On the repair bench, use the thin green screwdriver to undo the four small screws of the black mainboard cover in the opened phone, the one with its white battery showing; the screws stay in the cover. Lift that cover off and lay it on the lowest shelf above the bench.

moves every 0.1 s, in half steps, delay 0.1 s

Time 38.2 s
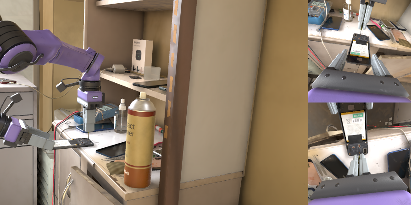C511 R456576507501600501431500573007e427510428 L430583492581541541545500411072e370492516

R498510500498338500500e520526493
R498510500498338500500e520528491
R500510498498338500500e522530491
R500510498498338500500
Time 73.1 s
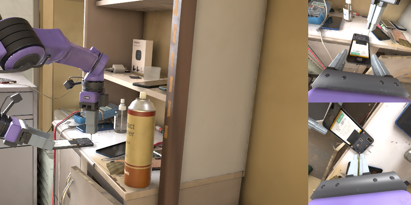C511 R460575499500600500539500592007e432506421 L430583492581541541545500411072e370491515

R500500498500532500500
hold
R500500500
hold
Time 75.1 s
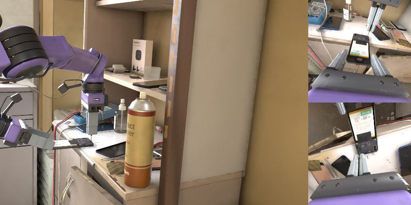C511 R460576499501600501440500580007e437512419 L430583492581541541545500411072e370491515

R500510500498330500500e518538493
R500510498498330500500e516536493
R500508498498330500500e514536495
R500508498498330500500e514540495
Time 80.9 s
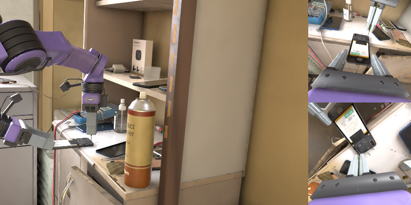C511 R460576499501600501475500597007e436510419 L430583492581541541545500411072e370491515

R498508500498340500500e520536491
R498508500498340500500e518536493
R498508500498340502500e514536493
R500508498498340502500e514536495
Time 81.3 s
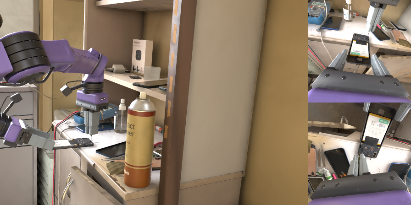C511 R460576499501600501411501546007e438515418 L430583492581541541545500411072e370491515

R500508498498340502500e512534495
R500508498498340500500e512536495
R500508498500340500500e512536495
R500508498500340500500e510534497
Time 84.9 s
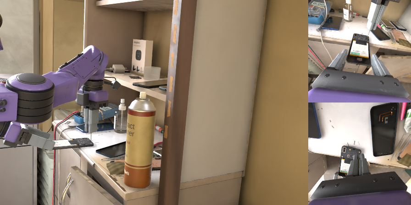C511 R459574499500600500564500423007e441532417 L430583492581541541545500411072e370491515

R488500497500662502500e505470488
R488500495500662500500e505466488
R488500495500662500500e505466484
R488500495500664500500e503464486
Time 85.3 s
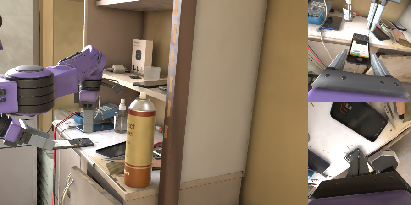C511 R457574498500600500483500401007e442528416 L430583492581541541545500411072e370491515

R488498495500664500500e501462486
R488500493500664500500e499456488
R486500493500664500500e497456490
R488500493500662502500e495456490
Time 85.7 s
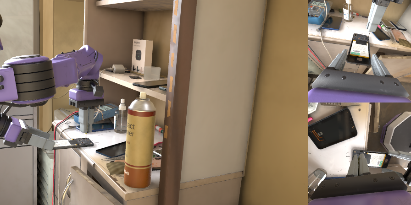C511 R455574497500600500414501450007e442521414 L430583492581541541545500411072e370491515

R488500493502662502500e496456492
R490498495502662500500e492456494
R490498495500664500500e488456499
R490498495500664502500e486454499
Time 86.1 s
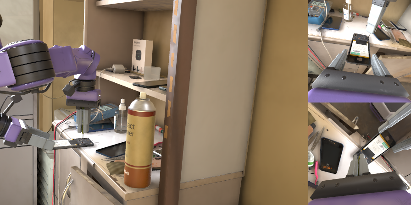C511 R453574496501600500406500533007e441515413 L430583492581541541545500411072e370491515

R492500494500664502500e482454501
R494500494502664500500e480452505
R496500496500664500500
R498498498500662500500e474458507
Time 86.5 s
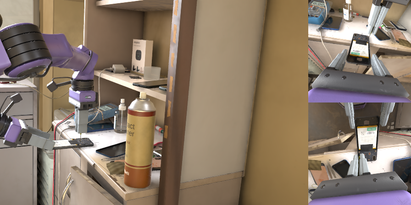C511 R452574495501600500465500594007e438507413 L430583492581541541545500411072e370491515

R498498498500662500500
R500500498502662500500e473462511
R500502498502664500500
R500506498500664500500
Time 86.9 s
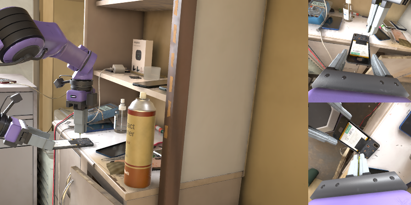C511 R452574495500600500548500588007e434501415 L430583492581541541545500411072e370491515

R500508500500656500500e444454531
R500506500500614500500e447462529
R502502500502568498500
hold
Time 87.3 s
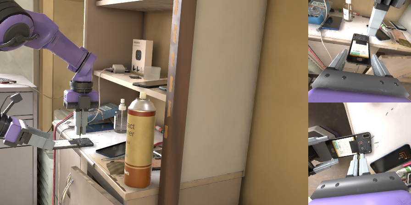C511 R452575495500600500593500538007e426495419 L430583492581541541545500411072e370491515

hold
hold
hold
R498502500
R498504500
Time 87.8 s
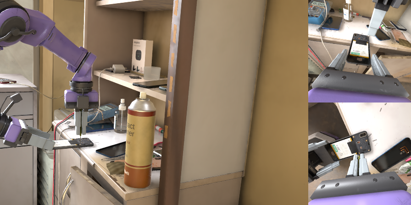C511 R452575495501600500594499533007e425494419 L430583492581541541545500411072e370491515

R498510498
R500516498
R500514498
hold
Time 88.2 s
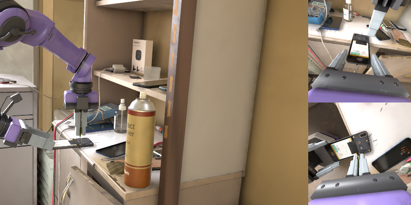C511 R452576495501600501594499533007e426494419 L430583492581541541545500411072e370491515

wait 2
R500504500
R500496500
R500494498
R500496498
hold
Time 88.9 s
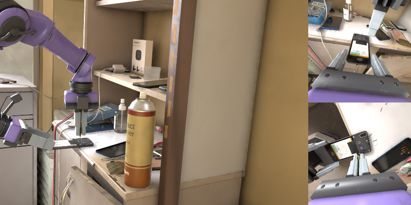C511 R452576495501600500594499533007e425494419 L430583492581541541545500411072e370491515

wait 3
R500502500
R500510500
R500516500
hold
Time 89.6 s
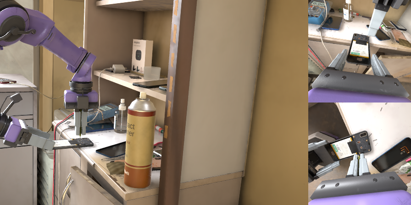C511 R452576495501600500594499533007e425494419 L430583492581541541545500411072e370491515

R500512500
hold
hold
R500512500498450502500
R500512500498400500500e531524486
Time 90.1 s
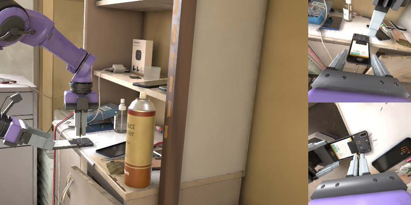C511 R452576495501600500594499534007e426494419 L430583492581541541545500411072e370491515

R500512500498358500500e543532480
R500512500498340500500e545538478
R500512500498334502500e545542480
R500512500498332502500e541544480
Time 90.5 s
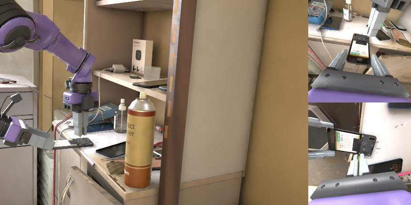C511 R452576495502600500550499586007e432499416 L430583492581541541545500411072e370491515

R500512500498330502500e539546482
R498512500498330502500e537548484
R498512500498330502500e535552486
R498512500498330502500e531550486
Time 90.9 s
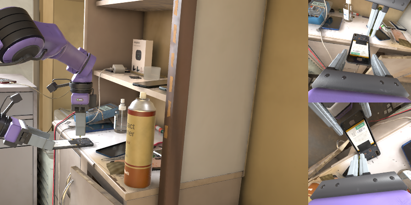C511 R452576495501600501464500593007e437505414 L430583492581541541545500411072e370491515

R498512500498330502500e527550489
R498512498498330502500e525550489
R498512498498330500500e524552491
R498512498498330500500e522552491
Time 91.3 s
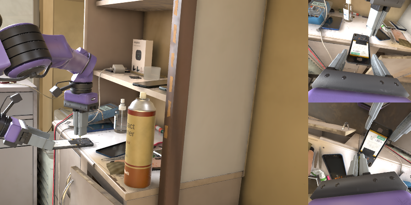C511 R452576495501600501405501531007e441512412 L430583492581541541545500411072e370491515

R500512498498330500500e520554491
R500512498498330502500e516552495
R500512498498330502500e514552497
R500512498498330500500e512552497
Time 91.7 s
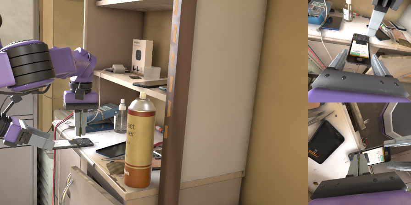C511 R452576495500600501417501445007e443519411 L430583492581541541545500411072e370491515

R500512498498330500500e510554497
R500512498498330500500e508554498
R500510498498330502500e504550502
R502508498498330502500e502548504
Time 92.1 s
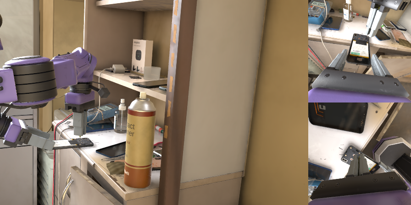C511 R451576495501600500491500400007e445526411 L430583492581541541545500411072e370491515

R502506498500330502500e504548502
R502504498500338500500 Le502498500
R502498500500380500500 L500500500
R500492500500436500500
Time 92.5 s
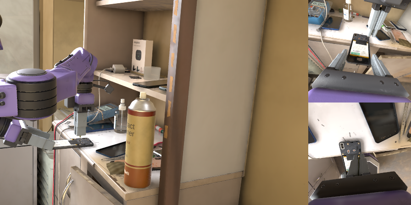C511 R452576495500600500571500430007e445533412 L430583492581541541545500411072e370491515

R500490500500518500500
R498490500500586500500
R500494500500634500500e500458494
R500498500500656502500
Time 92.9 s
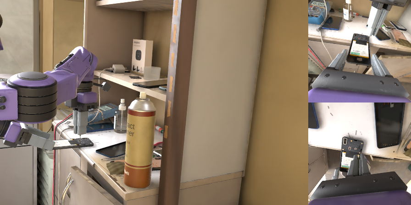C511 R452575495500600500566500424007e445529412 L430583492581541541545500411072e370491515

R500500500502664500500e498456498
R500500500502668500500
R500500500500668500500e494460498
R502498500500670502500
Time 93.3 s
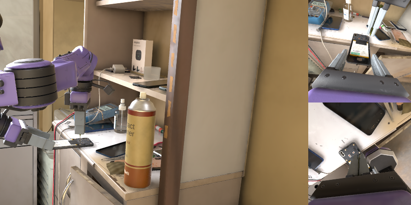C511 R451575495500600500485500401007e444522411 L430583492581541541545500411072e370491515

R500500500500670502500e490458503
R502498500500670500500
R500498500500668500500e486456503
R502498502500668500500
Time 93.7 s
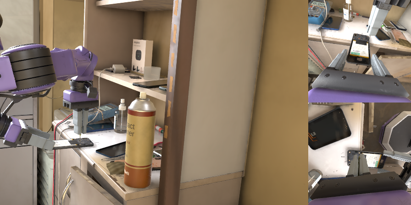C511 R452575495500600500413500451007e442515411 L430583492581541541545500411072e370491515

R502500500502668500500e482458505
R502500500502668500500
R500500500500668500500e476456507
R500498500500668500500
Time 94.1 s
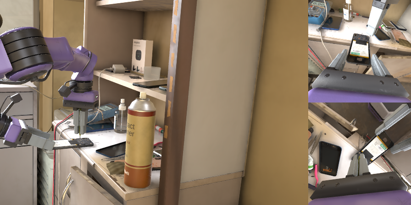C511 R452575495500600501407500537007e439508412 L430583492581541541545500411072e370491515

R502498500500670500500e471458514
R502500498502670500500
R502500498502670500500e469462514
R500500498502668500500
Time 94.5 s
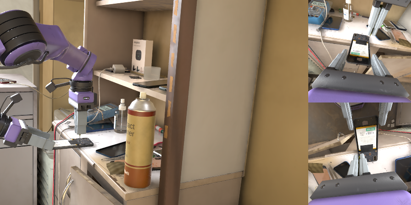C511 R452575495501600500471500596007e434501415 L430583492581541541545500411072e370491515

R500500498500668500500e465466518
R500502500500660500500
R500502500500620500500
hold
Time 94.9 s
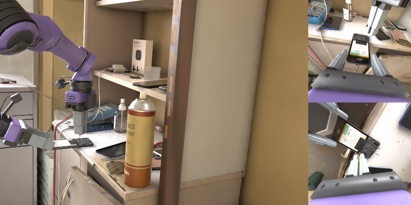C511 R452575495500600500555500583007e429496418 L430583492581541541545500411072e370491515

hold
hold
hold
hold
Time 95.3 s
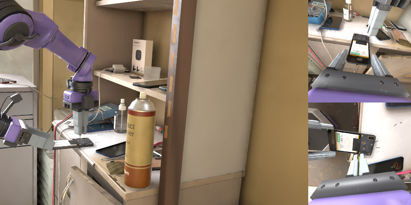C511 R452575495501600500571500570007e428496418 L430583492581541541545500411072e370491515

R500502500
R500504500
R500508500
R500510500
R500510500
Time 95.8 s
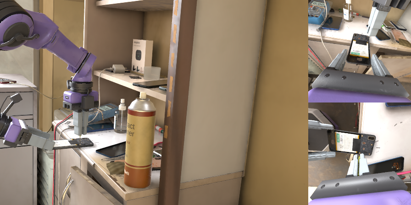C511 R452576495501600500571500570007e428496418 L430583492581541541545500411072e370491515

hold
hold
hold
R500508500500454500500
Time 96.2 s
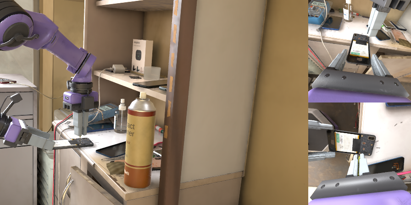C511 R452576495501600500571500570007e428496418 L430583492581541541545500411072e370491515

R500508500500406500500e527522485
R500508500500366500500e537532480
R500508500500348502500e541538480
R500508500498342502500e539542482
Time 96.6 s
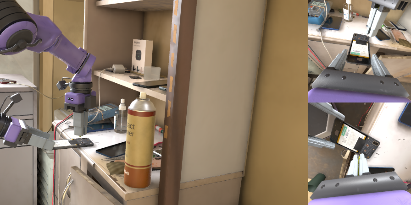C511 R452576495501600500523499597007e432499416 L430583492581541541545500411072e370491515

R500508500498340502500e537544484
R500508500498338500500e535546484
R500508500500338500500e533546486
R500508500500338502500e529546486
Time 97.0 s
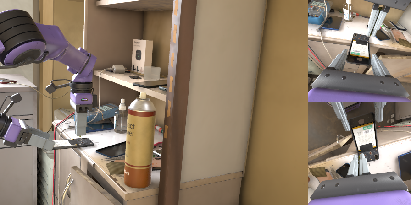C511 R452576495501600500442500582007e437505414 L430583492581541541545500411072e370491515

R498508500498338502500e527550487
R498508500498338500500e524548491
R498508500498338500500e522550493
R498508500500338500500e520546493
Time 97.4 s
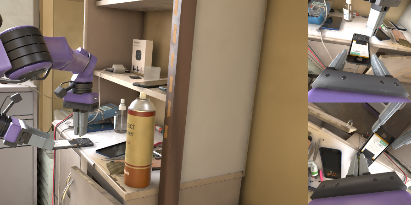C511 R452576495501600500400501510007e441512412 L430583492581541541545500411072e370491515

R500508498500338500500e520548493
R500508498500338502500e516546497
R500508498498338500500e514550495
R500508498498338500500e512550497
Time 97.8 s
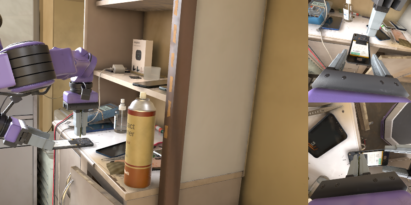C511 R452576495500600501427500431007e443518411 L430583492581541541545500411072e370491515

R500508498498340500500e510550497
R500508498500340500500e510548497
R500508498500340500500e506544502
R502508498500338500500e504544504
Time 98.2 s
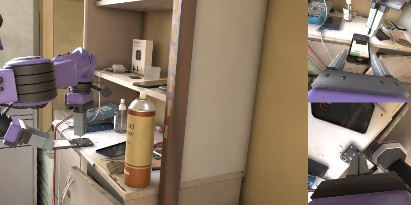C511 R452576495500600500503500400007e445525411 L430583492581541541545500411072e371491515

R502506500498338500500e502548504
R502506500498338500500 Le502498500
R502504500500346500500
R502498498500386502500
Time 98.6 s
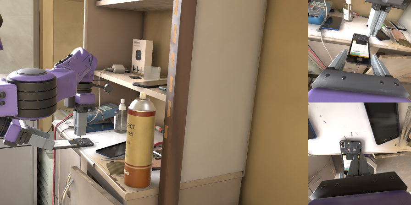C511 R452576495500600500577499436007e445532412 L430583492581541541545500411072e371491515

R500492500500440502500
R500490500500518500500
R500492500500586500500e500470498
R500494500500634500500e500462496
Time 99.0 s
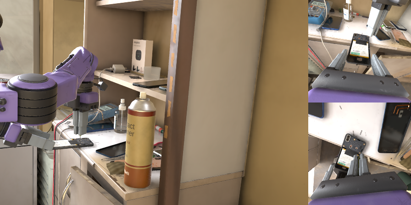C511 R452575495500600500583500444007e445531412 L430583492581541541545500411072e370491515

R500498500500656500500
R500498500500664500500e498456496
R500500500500668500500
R500500500502668500500e496454498
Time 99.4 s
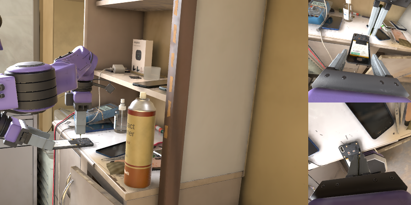C511 R452575495500600500514500401007e444525411 L430583492581541541545500411072e370491515

R500500500502670500500e494454500
R500498500502668500500
R502498500500668500500e488456503
R500498500500668502500
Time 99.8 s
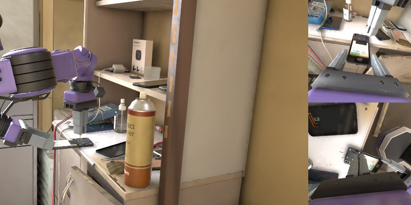C511 R452575495500600501431501428007e443517411 L430583492581541541545500411072e370491515

R500500500500670502500e484458505
R500500500500670500500
R502500500500670500500e480458507
R502498500500668500500
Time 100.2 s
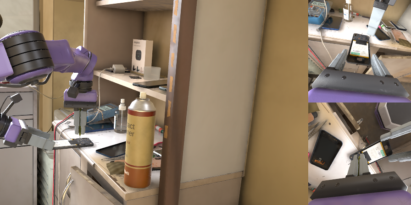C511 R452575495500600500400500509007e440510412 L430583492581541541545500411072e370491515

R502498500502668500500e476458509
R502498500502668500500
R502500500502668500500e471460512
R502500500500668500500
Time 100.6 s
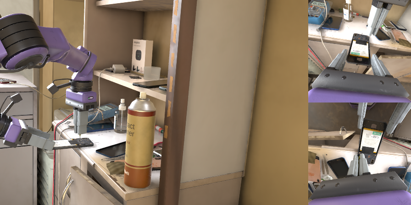C511 R452575495501600500445500583007e436504414 L430583492581541541545500411072e370491515

R502500498500670500500e467462516
R500500498500670500500
R500502498502660500500
R500502498502618500500
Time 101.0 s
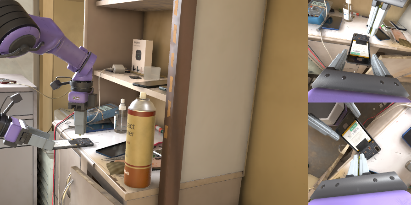C511 R452575495500600500531500595007e431498417 L430583492581541541545500411072e370491515

R500500500502570500500
hold
hold
R500500500
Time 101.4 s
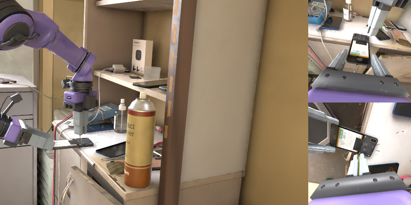C511 R452575495500600500558499582007e428496418 L430583492581541541545500411072e370491515

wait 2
R500502500
R500504500e506508500
R500510500
R500512500
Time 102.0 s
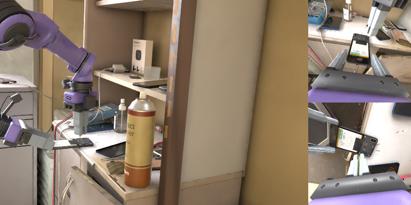C511 R452576495500600500558499581007e429496418 L430583492581541541545500411072e370491515

hold
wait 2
R500502500
R500494500
hold
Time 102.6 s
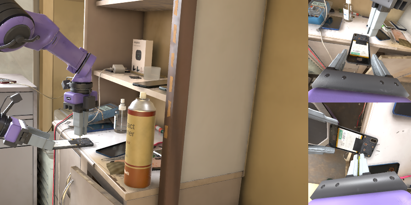C511 R452576495501600500558499581007e429496418 L430583492581541541545500411072e370491515

R502496498
hold
hold
R500500500
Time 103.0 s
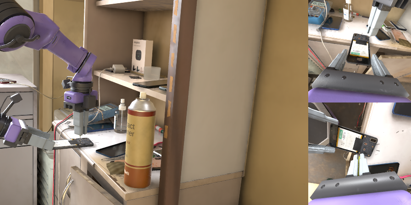C511 R452575495500600500558499582007e429496417 L430583492581541541545500411072e370491515

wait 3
R500502500
R500508500
R500512500
hold
hold
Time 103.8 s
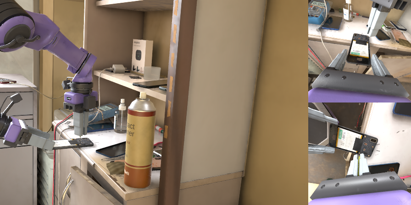C511 R452576495501600500558499582007e429496418 L430583492581541541545500411072e370491515

hold
R500508500498450500500
R500508500498400500500e527526489
R500508500498358500500e537536482
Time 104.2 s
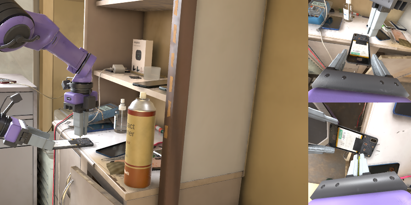C511 R452576495501600500549499587007e430497417 L430583492581541541545500411072e370491515

R498508500500340500500e543540480
R498508500500334502500e539542482
R498508500498332502500e537548484
R498508500498330500500e533548486
